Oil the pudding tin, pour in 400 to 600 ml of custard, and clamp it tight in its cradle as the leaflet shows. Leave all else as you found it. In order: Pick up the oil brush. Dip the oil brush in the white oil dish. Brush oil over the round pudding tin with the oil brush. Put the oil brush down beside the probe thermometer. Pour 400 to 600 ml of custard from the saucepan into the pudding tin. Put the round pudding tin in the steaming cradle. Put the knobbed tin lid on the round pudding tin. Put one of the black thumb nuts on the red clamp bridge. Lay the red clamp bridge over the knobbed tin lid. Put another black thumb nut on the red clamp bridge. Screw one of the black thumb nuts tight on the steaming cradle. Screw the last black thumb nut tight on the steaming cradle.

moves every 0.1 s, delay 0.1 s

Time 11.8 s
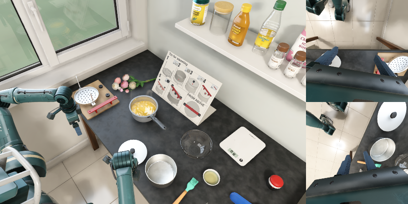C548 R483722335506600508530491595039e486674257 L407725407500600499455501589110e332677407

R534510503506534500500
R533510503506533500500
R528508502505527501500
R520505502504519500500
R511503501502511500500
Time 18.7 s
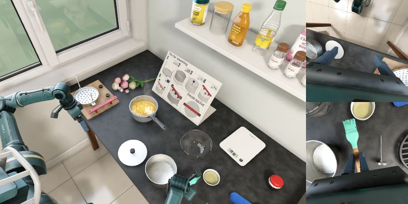C548 R541755339524594525572500430014e493692260 L413727410522596485437526573110e329693412

L528502495487489490500e515538514
L534500491486490490500e522537514
Re500500500 L538499487487492491500e528534514
L542494482487494492500e535530514
L545489477488495493500e544523513
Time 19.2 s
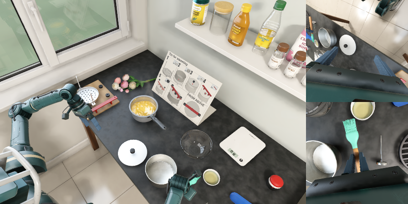C548 R541755339524594524572500430014e493692260 L430727406541586470432551553110e338712419

L546487471489497495500e547516511
L546483466491498497500e549507509
L544479462492499498500e551500506
L541477459494500498500e552492502
L538477456e551488499
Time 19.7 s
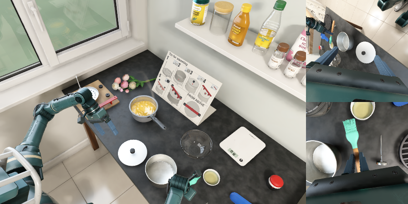C548 R541755339524594524572500430014e493693260 L453719389548577458433563540110e363719424

L534477455e549481496
Re500501499 L529478455501500500500e545476493
L525478456502500501500e542473490
L520481459503500501500e536471488
L516484463504499500500e529470487
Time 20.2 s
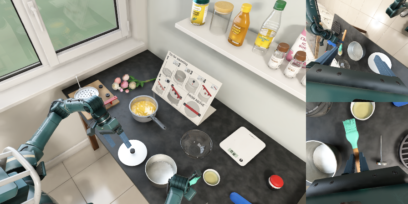C548 R541755339524594524572500430014e493693260 L469707366547578458433562541110e388708421

L513486467505499500500e522472488
L510489471505498500500e520476487
L508491476504498500500e516480488
L506494481503499499500e511483490
L504495486503499499500
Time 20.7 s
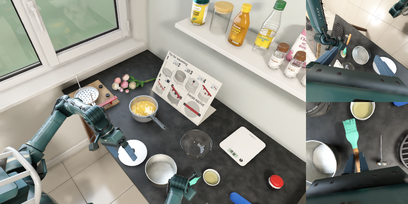C548 R541756339524594524572500430014e493693260 L475702350547581466431558544110e401695415

L502497491
hold
hold
R499500500500500501500 L500500500500500500460
R495497500501503503500 L500500500500500500460
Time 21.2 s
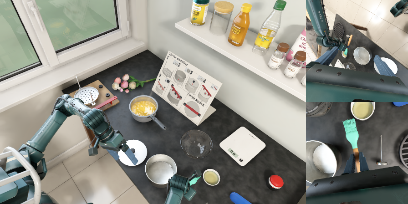C548 R541755339524594524572500431014e493693260 L476701347548582469431557545110e403691412

R489494500502508507500 L500500500500500500460
R479488499504515513500 L500500500500500500460
R471484499505520519500 L500500500500500500460
R466480499505524522500 L500500500500500500464
R463480499503525523500 L500500500
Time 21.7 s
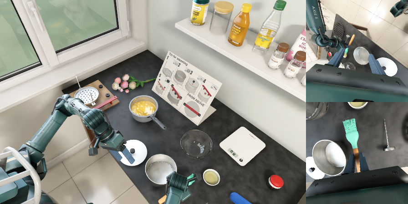C548 R531750339510596527552518416014e493691258 L476701347548582469431557545067e403691412

R462479499502526524500
R462479499500526525500e497489493
R462479499498526526500
R463478498496525525500
R463478498495524525500
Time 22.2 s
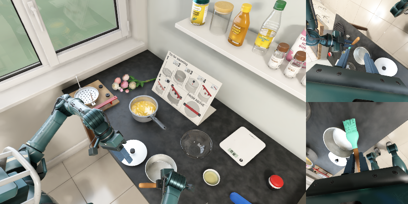C548 R512740338481594530497530405014e492686254 L476701347548582469431557545045e403691412

R464478499493523524500
R464479499491523524500
R466480499491521523500
R475485499493516518500
R484490499495510512500
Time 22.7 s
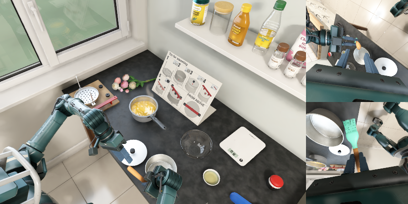C548 R493729338456584531451507413014e491682251 L476701347548582469431557545045e403691412

R492495499497505506500
hold
hold
hold
L501505498500501501500
L502512495
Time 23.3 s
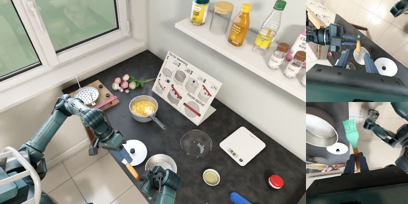C548 R490727337452582531445500416014e491682250 L476701347548582469431557545045e403691412

L508522491501500501500
L513528489501500501500
L515530488
L515528489
L512521492
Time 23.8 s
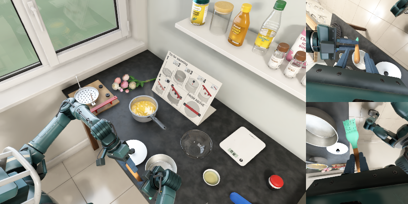C548 R491727337452582531445500416014e491682250 L481713342546583469431556546045e408695411

L507512495e504502498
L503506498
hold
hold
L500499500500500500460
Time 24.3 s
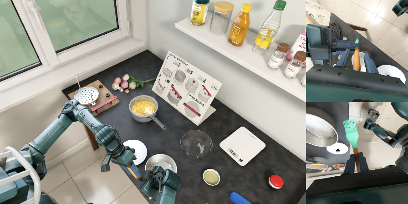C548 R490727337452582531445500416014e491682250 L484718340546583469431556546045e410697410

L500499500500500500460
L500500500500500500460
L500500500500500500465
hold
hold
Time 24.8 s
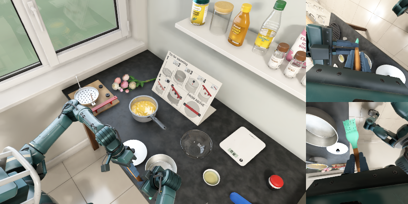C548 R490727337452582531445500416014e491682250 L484718340546583469431556546015e410697410

hold
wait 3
R500500500500500500525
hold
hold
hold
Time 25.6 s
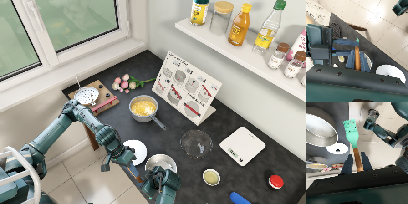C548 R490727337452582531445500416030e491682250 L484718340546583469431556546014e410697410

hold
hold
R502498499
R504493497
R508486495
R512479493
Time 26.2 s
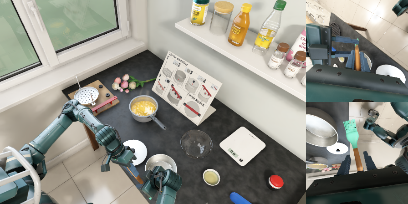C548 R491726337452582531445500416039e491682250 L484718340546583469431556546014e410697410

R512479492
R509483494
R506489496
hold
hold
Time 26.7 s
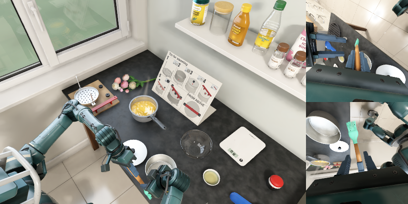C548 R496717334452582531445500416039e490679250 L484718340546583469431556546014e410697410

hold
L504500499
L509500498
L511500497
L510500497
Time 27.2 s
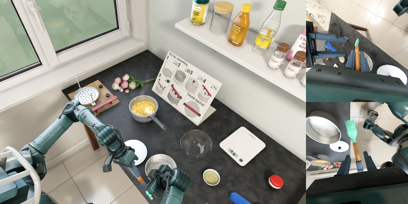C548 R496717334452582531445500416039e490679250 L486718340546583469431556546014e411697409

L507500498
hold
L500500500
hold
hold
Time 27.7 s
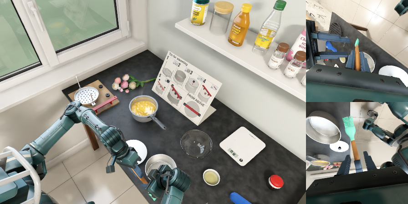C548 R496717334452582531445500416039e490679250 L488718339546583469431556546014e413697407

hold
B503501499
B512503498
R501500500 B526506495
B540509492
B551512490
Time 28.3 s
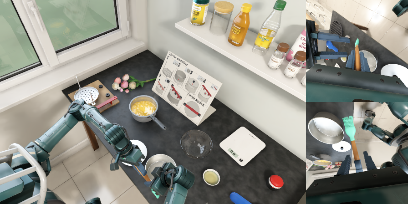C548 R502717337452582532444500417039e493679252 L494718343546583469431556547014e418697411

B558514489
B561515488
B562515488
B559514489
B553512490
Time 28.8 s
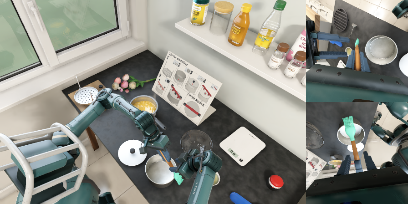C548 R528717352454582534441500419039e515679267 L520718359544583467433556549014e446697428

B544510491
B531508493
B518505496
hold
hold
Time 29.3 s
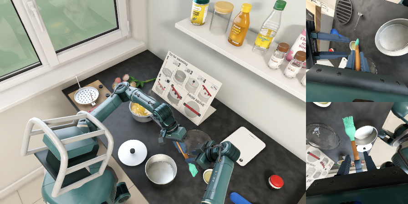C548 R544717361454582535439499421039e530679277 L536718367543583465434556551014e466697440

hold
hold
hold
hold
hold
R504500495 L503502498503500498500
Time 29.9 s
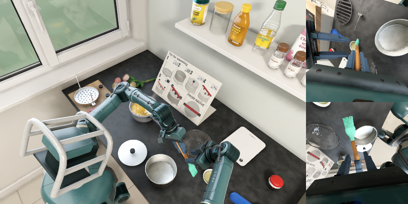C548 R543717360454582535439500421039e530679277 L535718367544583466434556551014e465697440

R508500488 L508504496506500496500
R515500477 L514506491511500493500
R520500469 L519508489515500490500
R524500463 L522510486519501489500
R525500461 L524511486520501489500
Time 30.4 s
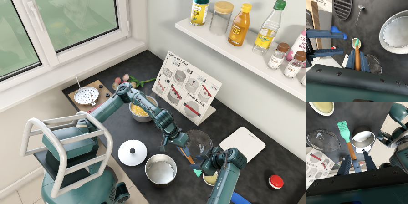C548 R549717352454582535439500421039e530680272 L541720364551583477439553559014e470694435

R524500463 L523510487520500490500
R522500465 L521509488519500490500
R517500474 L516506491514500493500
R512500482 L510504494509500496500
R506500492 L505502498505500498500
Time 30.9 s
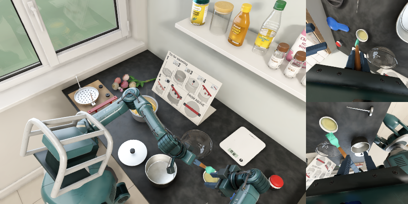C548 R560717334454582535439500421039e531683265 L552725357565576504448540575014e479689421

hold
hold
hold
L494508499499500500500
L489516499499499500500e498503505
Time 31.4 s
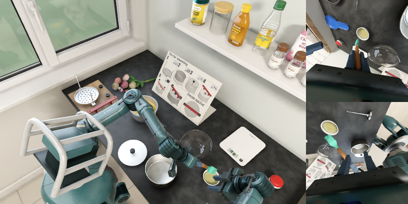C548 R562717331454582535439499421039e531684264 L553726357566575507449538577014e480689419

L490523500499499499500
L495524500
L501525500
L506522500
L507519501
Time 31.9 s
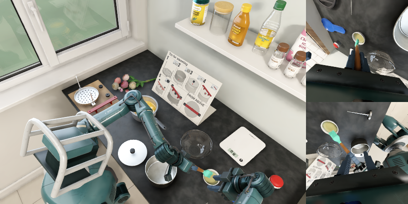C548 R562717332454582535439499421039e531684264 L550737357567574506449539576014e480693421

L506515501
L503508501
L500503500
L497500500500499500500
L496500500
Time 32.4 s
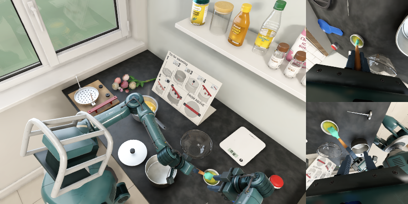C548 R562717332454582535439499421039e531684264 L552743357567574506449539576014e481697421

L496500499
L496499499
L496496500e498494501
L496491500
L494482499
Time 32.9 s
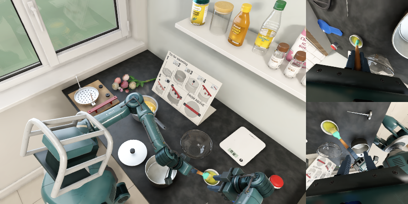C548 R562717332454582535439499421039e531684264 L550742357567574507448539576014e481696421

L491476499
L491476499
L493482499
L497490500
hold
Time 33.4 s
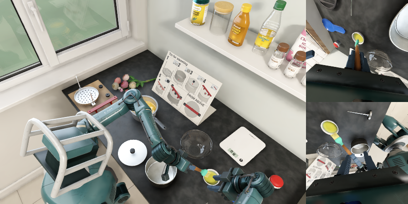C548 R562717332454582535439499421039e531684264 L546733356566574507448539576014e479691421

L500500500
hold
hold
hold
L499498500502504502500
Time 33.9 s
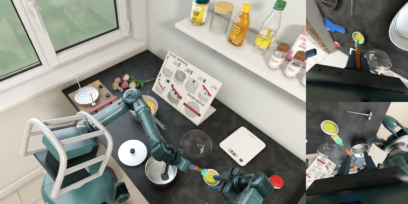C548 R562717332454582535439499421039e531684264 L546732356567574507448539576014e479691422

L497494500506508505500
L494488500510514509500
L492485499514520512500e497483495
L491482499516524513500
R498501500500500500497 L490481499516526514500
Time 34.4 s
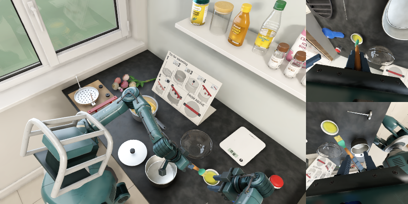C548 R562717332454582535439499421039e531684264 L544728356559581505460523589014e478686421

R493504502501501501500 L489481498514527515500
R485506505502502502500 L489480499513528515500
R471511508503503503500 L489481499512530514500
R460516511504504504500e493503472 L489482500511530514500
R453520513505505505500 L487485503509530514500
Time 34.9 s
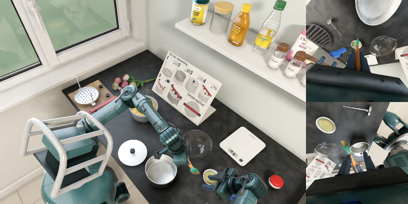C548 R555720334453580538437500422036e530685259 L538718356538593503506494600014e478681417

R450521514506506506500 L486489507508530514500
R450521515506506506500 L484495511507531513500
R449521515505506506500 L482499514505532513500e499503505
R449522515505505506500 L482501515503530513500e495498508
R449522515505505507500 L483500515502528512500e492490506
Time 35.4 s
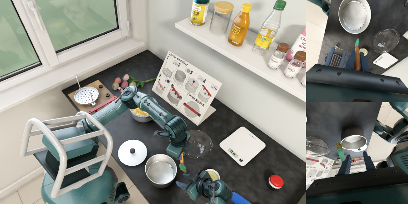C548 R530730341451571550430501429036e527689246 L531713359515599501559490580014e478681416

R452520514505505507500 L488499511501522509500e491487504
R455519512505505506500 L492500507501515506500e495493502
R466515509504504504500 L496500503500507503500e499498501
R477510506503502503500
R489505504
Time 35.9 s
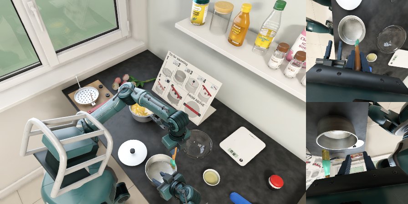C548 R507740348449562560424500435036e526693242 L525713364500600500583500555014e475677418

hold
hold
hold
R497508504
R493517509
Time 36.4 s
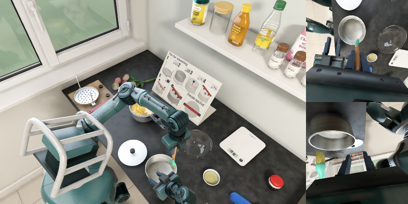C548 R504741349448560561424500435036e526694242 L525713364500600500583500555014e475677418

R487528515
R485534518
R487534515
R492529510500501500500
R496521505 L500500500
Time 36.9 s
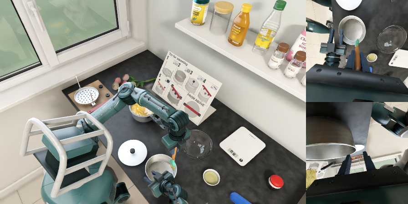C548 R498755356448560560424499435036e532698252 L525713365500600500583500555014e475677418

R498514503
R499507501
hold
hold
R500500500500500500464
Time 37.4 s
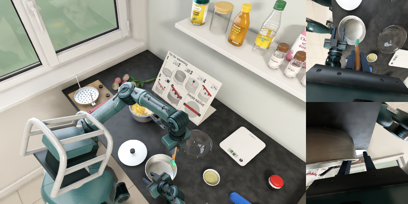C548 R497761357448560561424500435036e533700255 L525713365500600500583500555014e475678418

hold
hold
hold
hold
hold
